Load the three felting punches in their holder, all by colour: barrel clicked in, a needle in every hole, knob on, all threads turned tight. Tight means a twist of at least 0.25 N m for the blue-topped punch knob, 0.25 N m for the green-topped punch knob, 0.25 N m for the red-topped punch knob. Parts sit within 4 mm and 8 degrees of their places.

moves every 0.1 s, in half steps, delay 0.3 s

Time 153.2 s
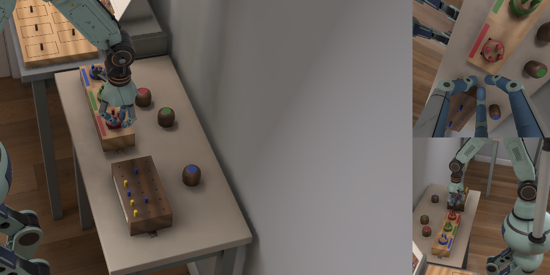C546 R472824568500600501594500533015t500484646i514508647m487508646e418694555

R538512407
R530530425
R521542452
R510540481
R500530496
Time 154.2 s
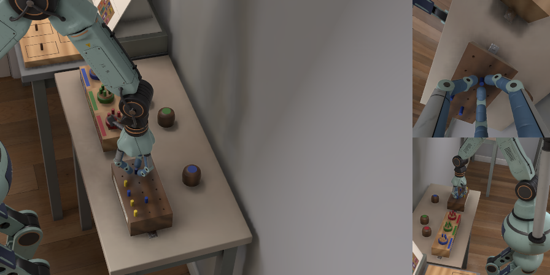C546 R484834537500600500594500533015t500484646i514508647m487508646e432702543

R498500500t500504500i495498500m504498500
R498500500
Rt500504500i495497499m504498500
Rt500504500i495497499m504497500
Rt500504500i497498500m504497500
Rt500501500i498499499m502499499
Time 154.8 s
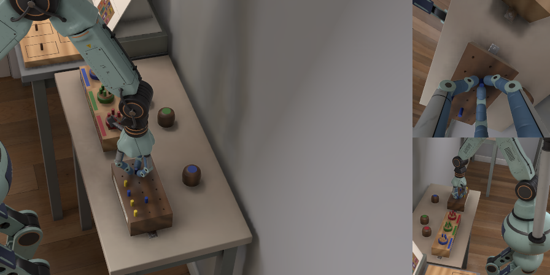C546 R484835537500600500594500533010t500487646i511507647m489507647e432702543

R500492500t500503498i494496496m506497496
R500484500t500506496i490494493m510494493
R500466500
R500452500m509495495
R500438500i491496495
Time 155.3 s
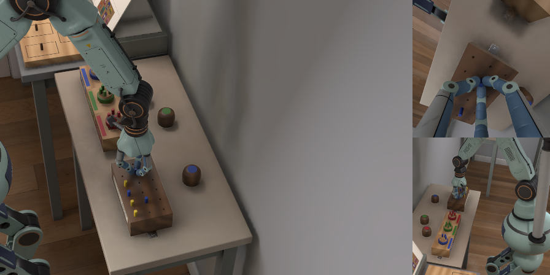C546 R484834537500600500594500533005t500489647i509505647m491506647e432702543

R498430504t500507497
R492428523
R483434549t500507496i490495494m510495494
R476458574
R469484591t500507496
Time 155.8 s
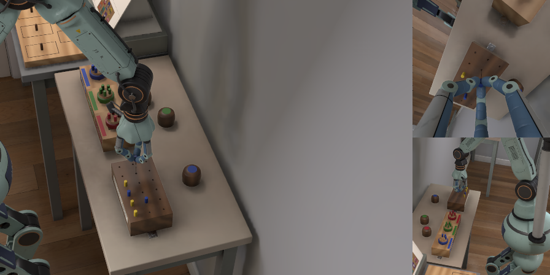C546 R484820538501600500595499533004t500489646i508504646m491505646e422696544

R466498599
R468500599
R466500601
R466500599
R468500599
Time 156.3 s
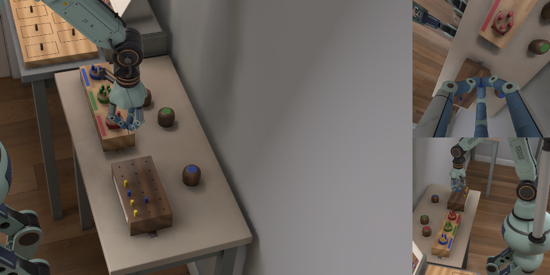C546 R477810558501600499594500533004t500490646i508504646m491505646e412690550

R468502599
R466502601
R466500601
R466500599
R468500599
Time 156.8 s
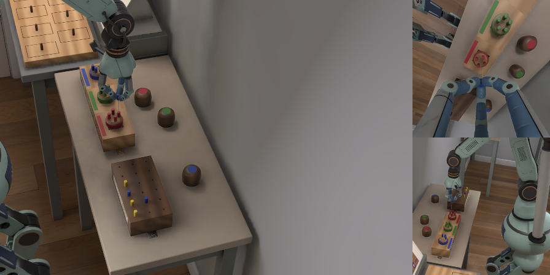C546 R468810585500600499594500533004t500490646i508504646m491505646e409690557

R468500597
R468500599
R466502599
R468502595
R474500580
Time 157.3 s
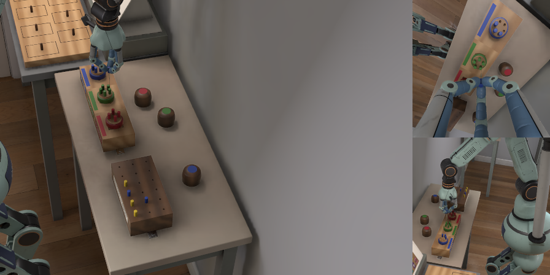C546 R459810613500600500595500533004t500490646i508504646m491505646e409693567

R480500556
R489500529
R497500510
hold
hold
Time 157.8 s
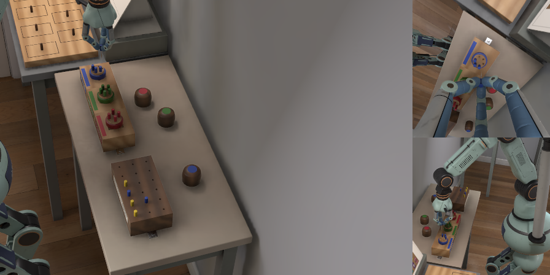C546 R451810636500600500595500533004t500490646i508504646m491505646e410697578

R502512498
R504526496
R502532496
R500530500
R500528500
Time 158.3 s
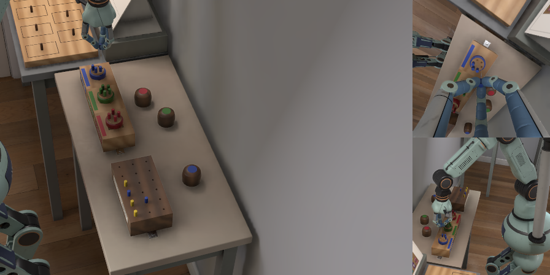C546 R450812637500600500594500533004t500490646i508504646m491505646e410698579

R500528500
R500524500
R500522502
R500526502
R500532502
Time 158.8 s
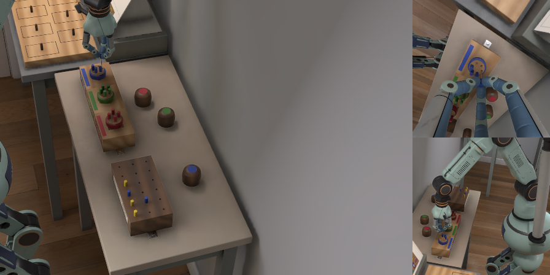C546 R451820637500600500594500533004t500490646i508504646m491505646e413701582

R500528500
R500518500
R500508500
hold
hold
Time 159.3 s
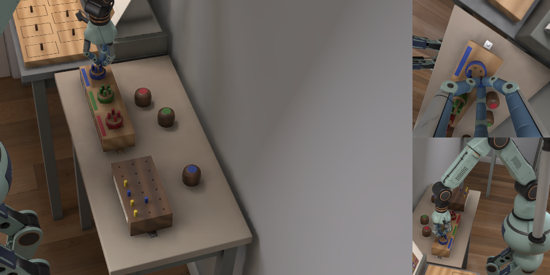C546 R451827637500600500595500533004t500490646i508504646m491505646e415704585

Rt500505498i492497496m507495496
Rt500502499i497499499m503498499
Rt500499500i501500500m499501500
Rt500497500i503501500m498502500
Rt500497500i503502500m497502500
Rm498501500
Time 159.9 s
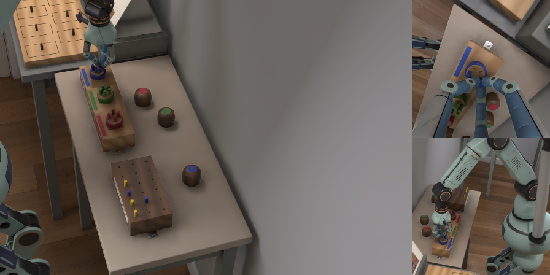C546 R451828637500600500595500533004t500489646i508505646m491505646e416704586

Ri502502500m498501500
Rt500499500i502501500
R500498500i502501500
R500486500m499501500
R503474494500498500500t500499500
R512478465500496500500
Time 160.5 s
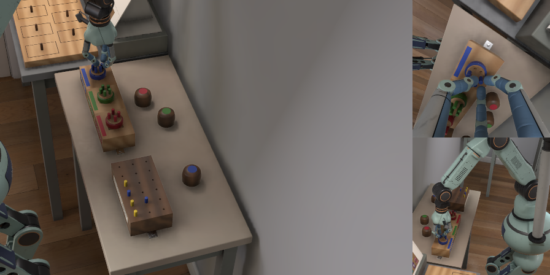C546 R451828637500600500594500533013t500485646i513507646m487507646e416704586

R523492434500496500500
R531498413500494500500
R534500403498494500500
R534500401498494500500
R532500403500494500500
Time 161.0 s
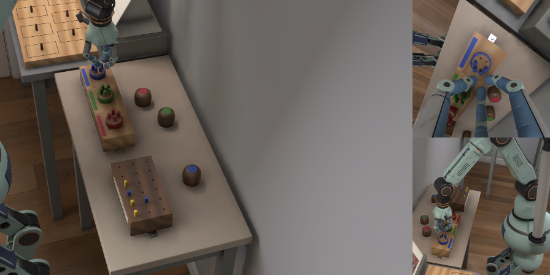C546 R453824630500600501594500535015t500484646i514508646m487508646e415701580

R534500401500494500500
R534500401498494500500
R534500401498494500500
R534498403498494500500
R534500401498494500500
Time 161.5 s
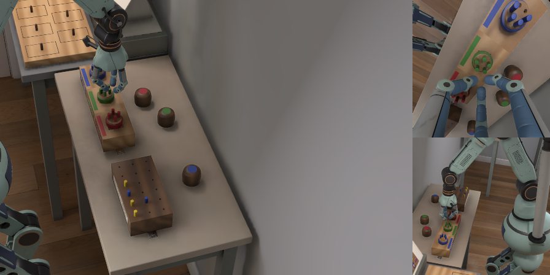C546 R462824603500600501591500540015t500484646i514508646m487508646e416696567

R532500401498494500500
R534500403498494500500
R534500403500494500500
R534500401500494500500
R534500403498494500500
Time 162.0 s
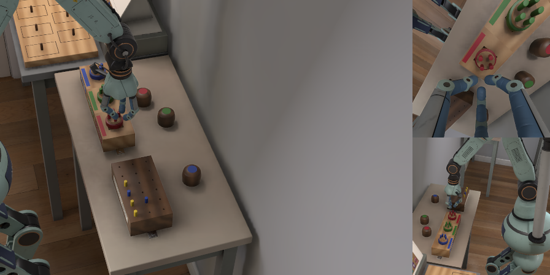C546 R472824575500600500589500546015t500484646i514508646m487508646e419695557

R534500401498494500500
R536500401498494500500
R534500401498494500500
R534500403
R534500403498496498500
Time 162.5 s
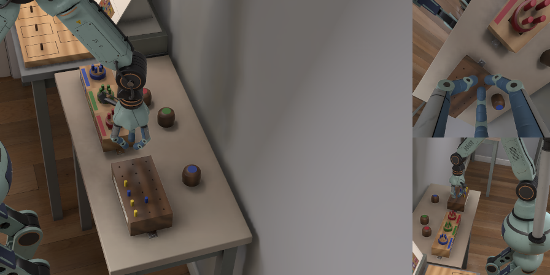C546 R481824548500600501586500551015t500484646i514508646m487508646e423696547

R534506405498494500500
R528522422498494500500
R520538444500494500500
R511540471
R503534490
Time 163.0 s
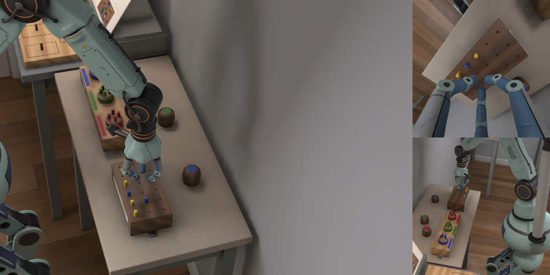C546 R490824521500600500583500555015t500484646i514508646m487508646e430701537

R500526500498500498500
R500518502
R500508502
R500502500
R500500500
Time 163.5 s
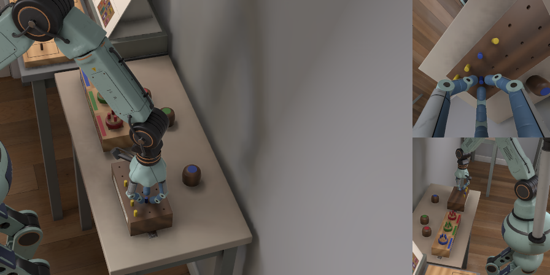C546 R493833513500600500582500557015t500484646i514508646m487508646e437707532

hold
Rt500504500i496498500m504497500
R498500500
R496500500t500504501i496498500m504497500
Rt500504501i495498500m504497500
Rt500504500i495497500m505498500
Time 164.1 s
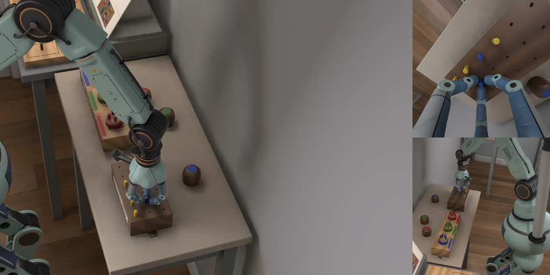C546 R493835513500600500582500557012t500486646i512507647m488507647e437708532

Rt500502499i498498499m503499499
R500500500t500504497i494496496m507496496
R500494500t500508495i490494492m510494492
R500482500t500509495i489494492m511494492
R500466500t500508496
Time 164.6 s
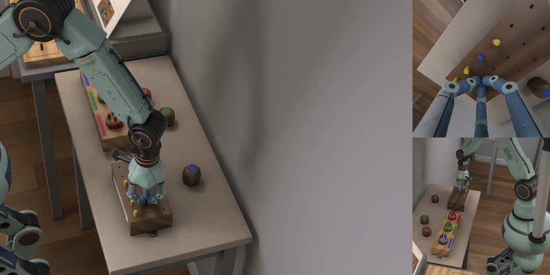C546 R492834513500600500582500557005t500489647i510505648m491505648e437707532

R500452500i490494494m510494494
R500438500
R500430504500498500500
R491428525500492500500
R483434551500486502500
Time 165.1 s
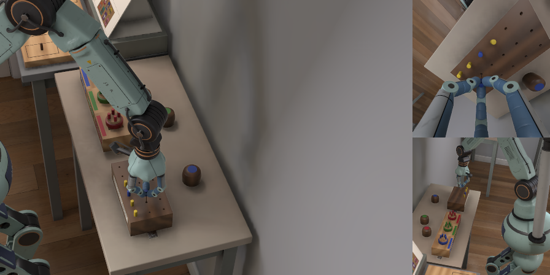C546 R492826513500600500582500557004t500490646i509505646m492505646e433704533

R472458578500484502500
R466486593500484500500
R464498601500484500500
R463500603502482500500
R463500603502482500500
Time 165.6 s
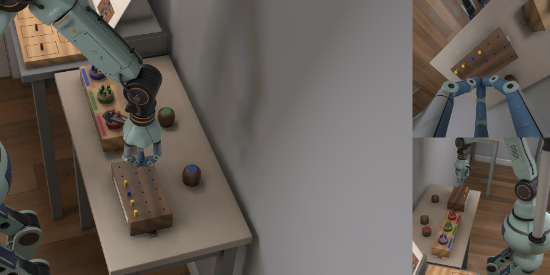C546 R488810527500600500576500565004t500490646i509505646m492505646e421695539

R463500603502484502500
R461500603500484502500
R464500601500482500500
R464500601502482500500
R463500603502484500500
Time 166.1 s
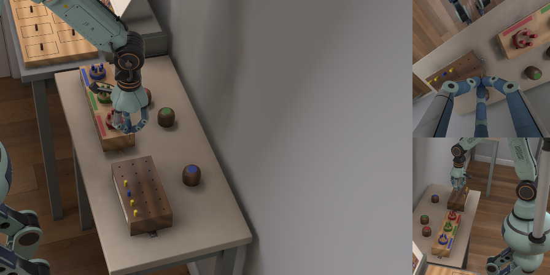C546 R478810555500600499564500577004t500490646i509505646m492505646e413691548

R463500603502484500500
R463500603502482500500
R465500603502482502500
R465502603502484502500
R466502601502484500500
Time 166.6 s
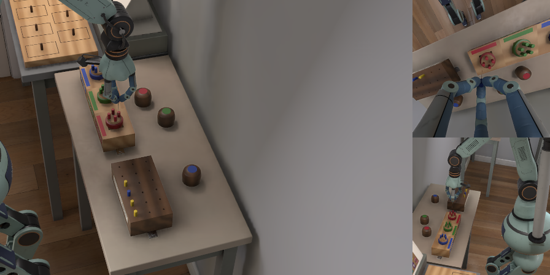C546 R468810583501600499551500586004t500490646i509505646m492505646e409690555

R464500601502482500500
R463500603502482500500
R465500603502484500500
R466502601502484502500
R466502597502484502500
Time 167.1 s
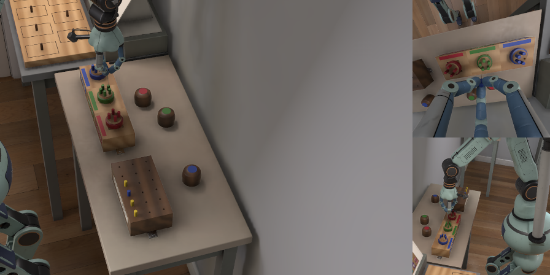C546 R457810611501600499536501593004t500490646i509505646m492505646e409692565

R472500582502484500500
R480500560502484500500
R489500531502490500500
R497500512
R500500500
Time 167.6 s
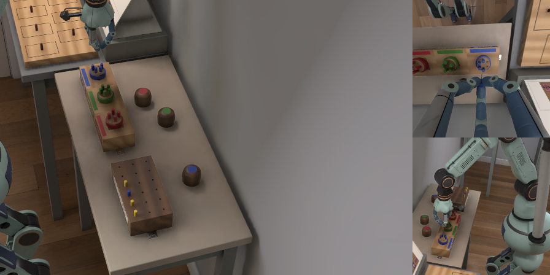C546 R449810636500600499522501598004t500490646i509505646m492505646e409697577

hold
hold
hold
R500512498
R500526496
R502530496
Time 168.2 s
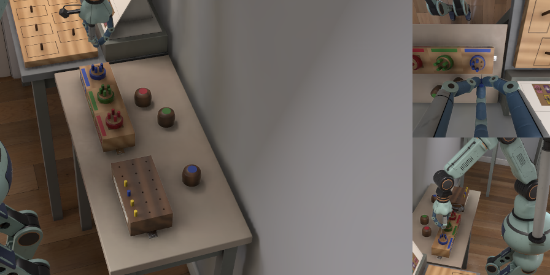C546 R448810639500600500519500598004t500490646i509505646m492505646e409698579

R502528498
R500530500
R498530502
R500524502
R500520502
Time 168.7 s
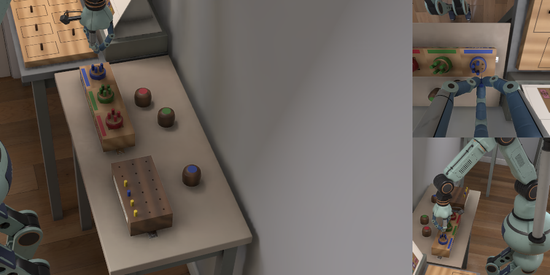C546 R448816638500600500519500598004t500490646i509505646m492505646e411699581

R500526502t500508496i490495495m510495495
R498532502
R498528502
R500520500
hold
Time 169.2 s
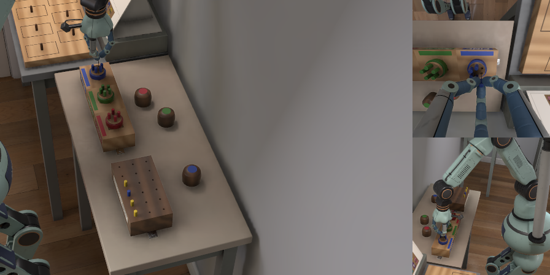C546 R448823639500600500519500598004t500490646i509505646m492505646e413702585

R500502500
hold
hold
Rt500506497i492496496m508496496
Rt500502499i497499499m503498499
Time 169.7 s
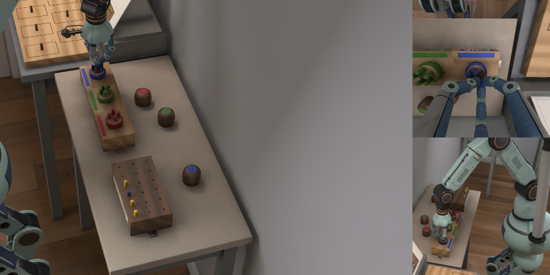C546 R448828639500600500519500598004t500490646i509505646m492505646e415704587

Rt500499500i501500500m499500500
Rt500497500i503501500m497501500
Rt500496500i504502500m497502500
hold
Rm497502500
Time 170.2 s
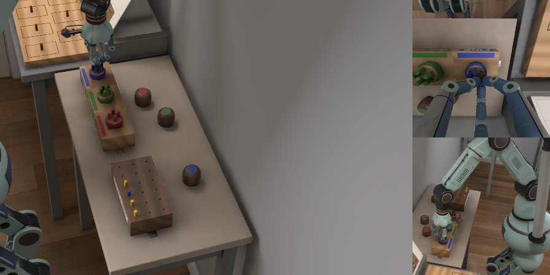C546 R448828639500600500519500598006t500489646i510506647m491505647e415704587

Rt500499500
R500498500t500499500
R500486500
R503474494
R510478463500496500500
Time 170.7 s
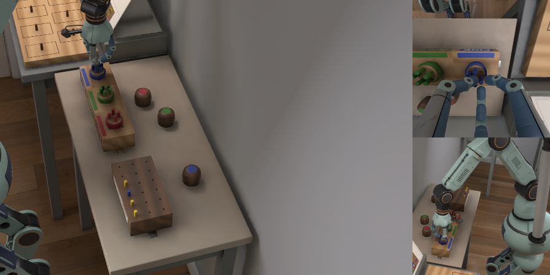C546 R448828639500600500519500598014t500485646i514508647m487508647e415704587

R519490428
R528498404500496500500
R529500396500494500500
R529500394498494500500
R529500394498494500500
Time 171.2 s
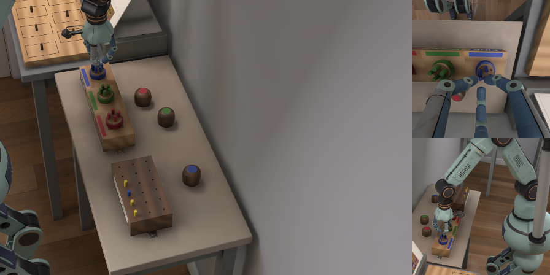C546 R450824631500600500517500599015t500485646i514508647m486508647e414700581

R529500394498494500500
R529500394498494500500
R529500394
R531498397500496500500
R531500397500494500500
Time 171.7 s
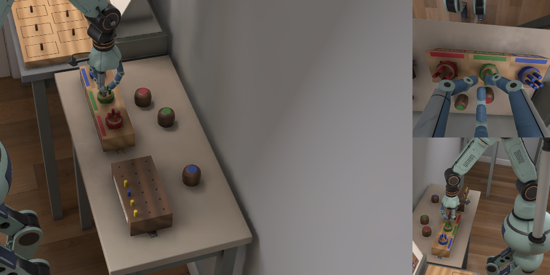C546 R458824602500600501512499599015t500485646i514508647m486508647e414695567

R529500396498494500500
R529500396498494500500
R531500395498494500500
R531500395498496500500
R531500395498496500500
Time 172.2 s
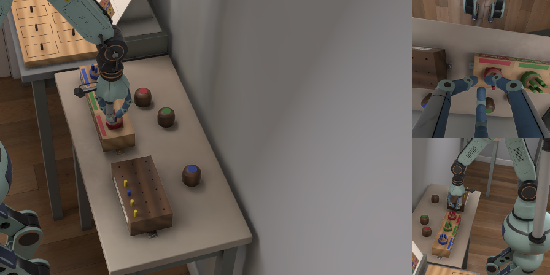C546 R466824573500600501507499600015t500485646i514508647m486508647e415693556

R529500396498494500500
R531500395498494500500
R531500397498496500500
R531504399498496500500
R525520414498494500500
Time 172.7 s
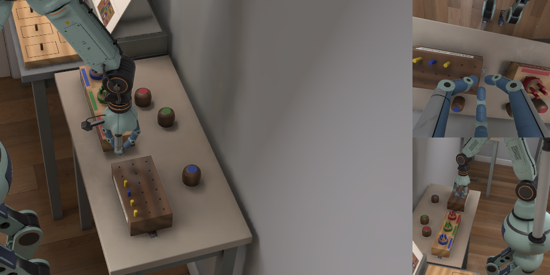C546 R474824544500600501501499600015t500485646i514508647m486508647e419694546

R521538434498494500500
R511540467
R503536488
R498526500
R500518502
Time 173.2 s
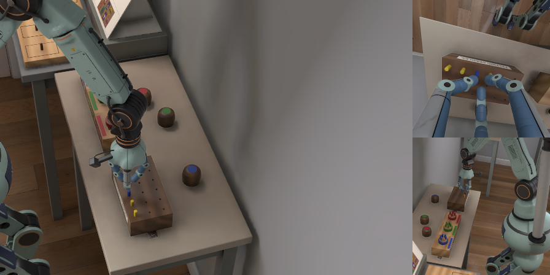C546 R481828519500600501496499600015t500485646i514508647m486508647e427699536

R500510502
hold
R500500500
hold
Rt500504500i495497500m505497500
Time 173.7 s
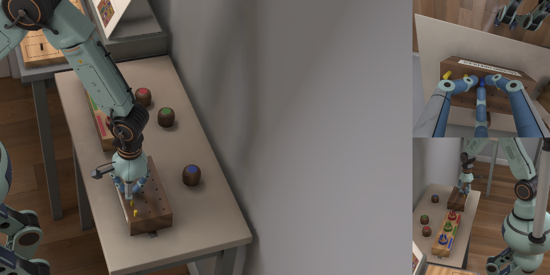C546 R481834518500600500496500600015t500485646i514508647m486508647e432702534

R498500500
Rt500504501i495497500m505497500
R498500500t500504500i495497499m505497499
Rt500505500i499499499m501500499
Rt500502499i496498498m503498498
Rt500505497i492495495m508496495
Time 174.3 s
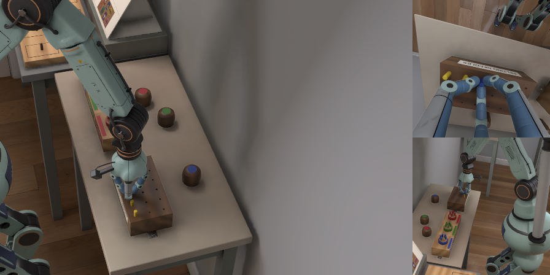C546 R481834518500600500496500600007t500488647i510506647m490506647e432702534

R500492500t500507495i488493493m512493493
R500482500t500508495i487493492m513493493
R500466500i488493493
R500452500m511494494
R500438500
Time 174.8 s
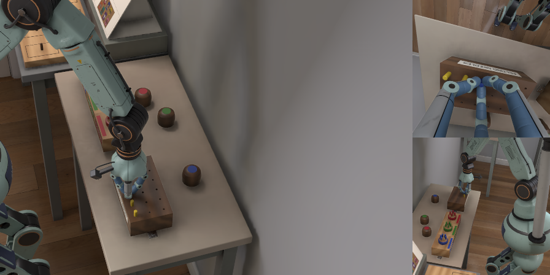C546 R481834518500600500496500600004t500490646i509505647m491505646e431702535

R500430504
R491430527500492500500
R484434555500484500500
R476456582500480502500
R470484599502480502500
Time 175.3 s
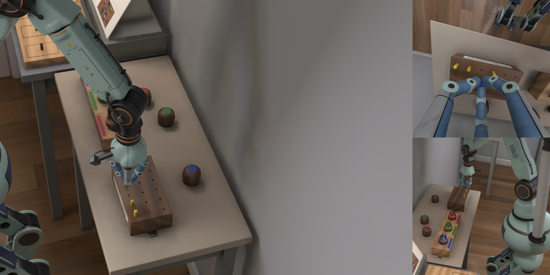C546 R481820518500600500496500600004t500490646i509505647m491505646e422696537

R467498607502480500500
R467500605500480500500
R467502607500480500500
R467502609502480500500
R467500607502480500500
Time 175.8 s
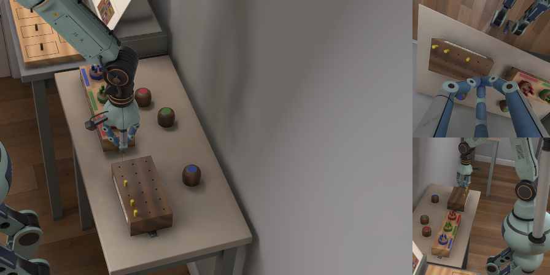C546 R474810541500600500479500598003t500490646i509505647m491505646e410689545

R467500607502480502500
R467502609502480502500
R469502609502480500500
R469502607502480500500i487494493
R467500607502480500500
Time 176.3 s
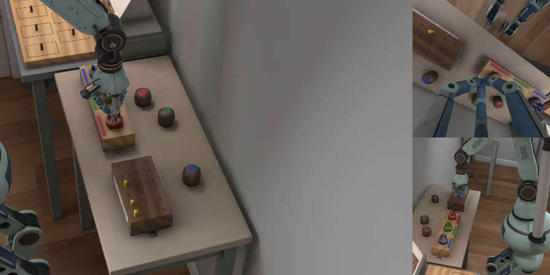C546 R465810570500600499461501592003t500490646i509505647m491505646e405688552

R467500607502482500500
R469502609502480502500
R469502609502480502500
R469502609502480500500
R467502609502480500500
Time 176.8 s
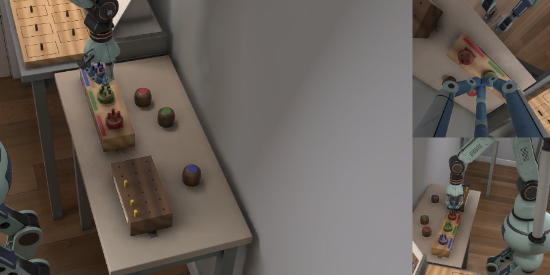C546 R456810599501600499445501583003t500490646i509505647m491505646e405689560

R467502605502480500500
R475502588502480500500
R481500564502482502500
R490500535502490502500
R497500512502496500500
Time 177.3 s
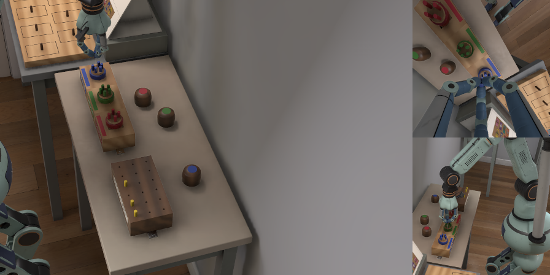C546 R447810629501600499430501571003t500490646i509505647m491505646e407694574

hold
R500500498502500500500
hold
R500502500
R500512500
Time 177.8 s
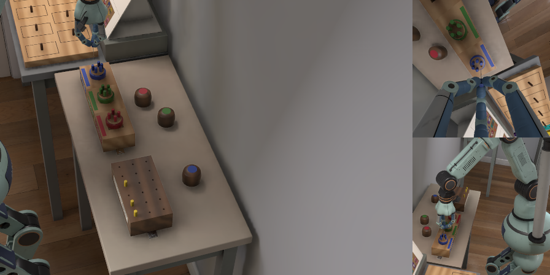C546 R445810638500600500424500565003t500490646i509505647m491505646e408697578

R500524500
R500530500
R500532500
R500530500
R500528500
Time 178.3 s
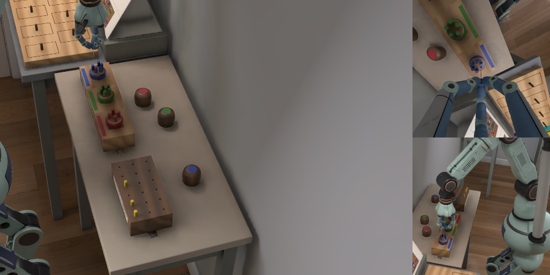C546 R445813638500600500424500565003t500490646i509505647m491505646e408697579

R500524500
R500520500
R500526500
R500534498
R500530498
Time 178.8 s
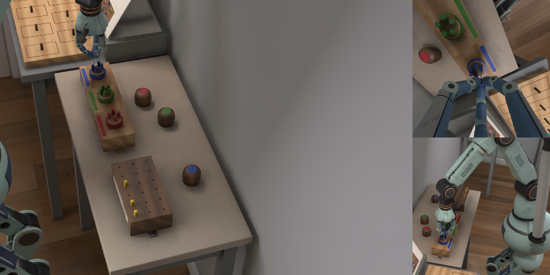C546 R445821638500600500424500565003t500490646i509505647m491505646e411700583

R500518500
R500508500
hold
hold
Rt500504498i494497497m506497497
